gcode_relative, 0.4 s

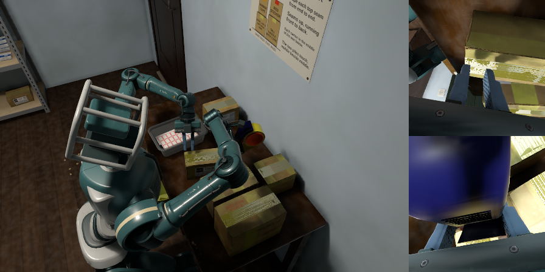R 510 39 915, 46 -15 -87, -30 -95 0, 58. L 333 145 891, -21 -47 -86, 92 -40 0, 21. Base. Camera 43 -683 1895, 28 63 -73, 91 -42 -2

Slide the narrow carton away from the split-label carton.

T1 G91 G1 X0.3 Y-98.1 Z42.4 A0.0 B0.0 C0.0 S47.8
T2 G91 G1 X22.2 Y-20.0 Z3.3 A16.4 B-10.7 C-16.2 S45.7
